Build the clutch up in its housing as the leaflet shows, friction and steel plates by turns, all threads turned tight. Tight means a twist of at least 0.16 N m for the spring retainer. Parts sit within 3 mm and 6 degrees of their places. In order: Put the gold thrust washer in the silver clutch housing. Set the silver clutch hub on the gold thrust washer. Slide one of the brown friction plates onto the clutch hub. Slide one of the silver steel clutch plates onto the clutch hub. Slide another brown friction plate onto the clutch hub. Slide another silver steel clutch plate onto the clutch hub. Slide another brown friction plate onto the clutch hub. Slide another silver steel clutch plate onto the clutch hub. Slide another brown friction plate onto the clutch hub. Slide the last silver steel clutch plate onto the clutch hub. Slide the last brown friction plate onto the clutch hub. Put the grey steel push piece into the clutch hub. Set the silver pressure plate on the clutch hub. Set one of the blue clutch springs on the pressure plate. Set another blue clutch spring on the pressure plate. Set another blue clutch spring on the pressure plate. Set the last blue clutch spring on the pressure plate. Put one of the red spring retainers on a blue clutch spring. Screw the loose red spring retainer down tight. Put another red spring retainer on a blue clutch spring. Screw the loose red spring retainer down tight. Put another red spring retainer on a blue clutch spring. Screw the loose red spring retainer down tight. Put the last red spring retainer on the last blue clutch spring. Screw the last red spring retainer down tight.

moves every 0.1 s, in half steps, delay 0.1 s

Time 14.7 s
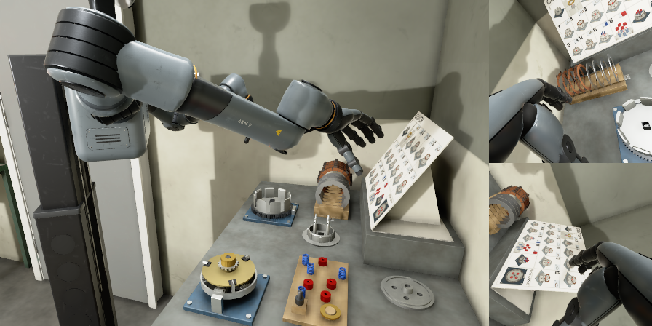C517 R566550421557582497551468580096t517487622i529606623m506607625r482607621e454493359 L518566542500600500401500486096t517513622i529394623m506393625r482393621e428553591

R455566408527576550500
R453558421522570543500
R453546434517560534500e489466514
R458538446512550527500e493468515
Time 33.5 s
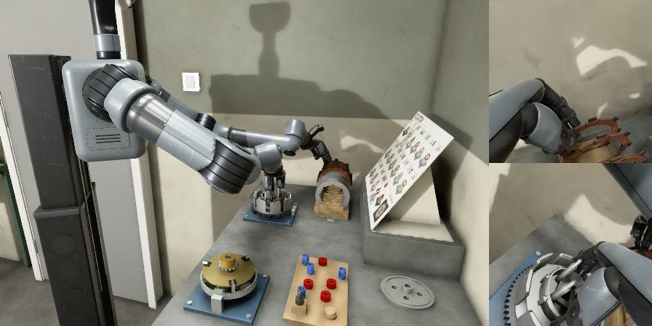C517 R525610516502600507530492595079t516500624i528595625m506595625r487542557e494547405 L586595563555582487469506405001t516462624i524445625m506445626r487460567e462556555

Ri500499500 Lt503476489i499510495m500513493r500500497
R500498500i500499500 L500498500t505468484i499514493m500516491
R500484500 L498490499t505470485r500500497
R500466500e511478493 L498480499r500500497
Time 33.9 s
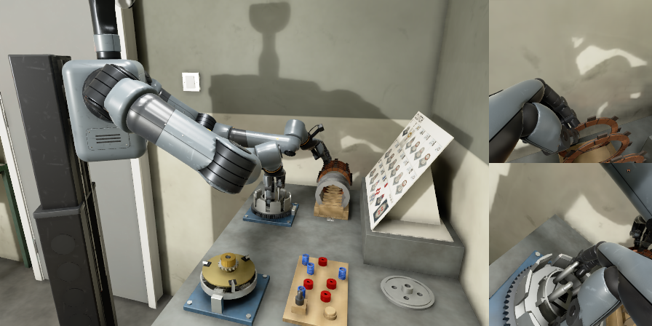C517 R525610516502600507530492595080t516499624i528595626m506596625r487542557e494547405 L586595563555583487469506405000t516459623i524446624m506446624r487460564e462556555

R498444499t500499500i500501500m500502500r500499502 L498468499r500500497
R499430494t501500499i500500499m500497500r500498510 L496458499r500500497
R501428470t501506499i500495499m500492500 L478448503
R502440440499498502500t500510500i499491500m500488500 L453442511t505471486r500499497
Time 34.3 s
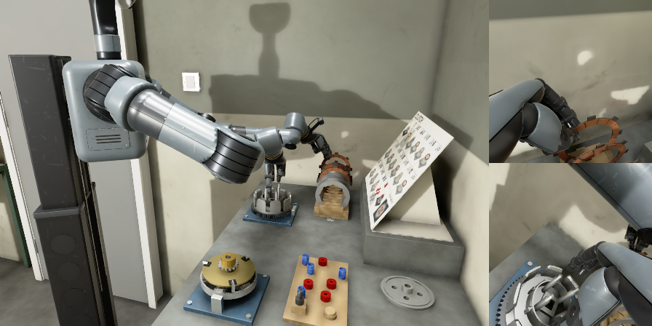C517 R525597515502600508530492595079t517499624i528595625m506595625r487540563e496541402 L585588563555582487469506405000t516459623i524446624m506446624r487460560e462556556

R504458406497496500500t500512500i499489500m500488500 L421436522e442526556
R503474380497496500500t500512500i499488500m500488500 L396434527497500500500
R505484368496496502500t500510500i499490500m500488500 L382444516484498508500i499515493r500499498
R506488367496494502500t500509500i499489500m500488500 L380456494469496516500
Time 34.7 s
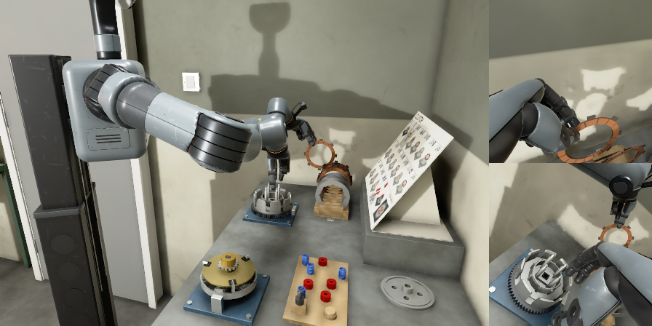C517 R526589494502600506528493596051t517513624i527581625m506580625r487540567e492530386 L567574568555582486470503405000t516459623i524445624m506446624r487459558e450561567

R506492367t500509500i499489500m500495500 L396482463453494524500e464528497
R508496365498496503500t500509500i499494500m500494500 L416508438438494530500e486528473
R509502367498496503500t500503500i500495500 L429520425431492532500e496530453
R509508367497496500500t500503500 L433526421430492534500e496530443
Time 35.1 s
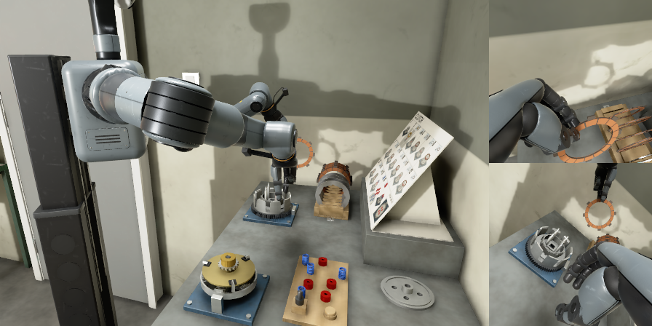C517 R528587462501600505525495597029t517524624i526570625m506569625r487540567e475511366 L543572556541578452479457412000t516459623i524445624m506446624r486458556e441570564

R509514367496496502500t500504499i500496499m500497499r500500499 L433532421430492534500e490532438
R508520368496496502500t500502500i500499500m500499500r500499500 L431542422430492534500e474530459
R507526370496494502500r500500501 L435556425432492530500e452526493
R507532373i500501500m500501500r500500501 L440568431438494530500e438522514
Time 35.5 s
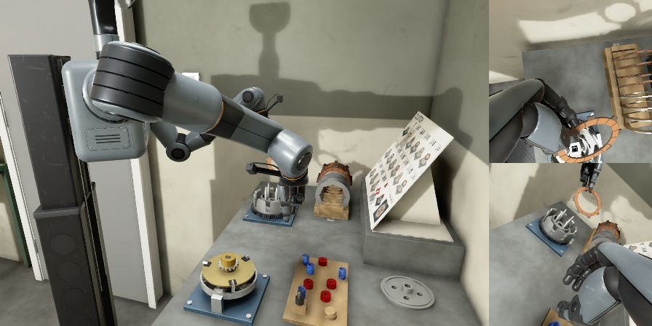C517 R529592433501600503521497598025t517526624i525567625m506567625r487540567e464502361 L529580539530553421499417444000t516459623i524445624m506446624r486458556e434577556

R507536373497496500500 L453562447451496523500e445516518
R507536373496496502500 L471544466468496515500e460508514
R508536378496496502500 L484522482484498508500e480504509
R506534390499496502500 L495508493495500503500
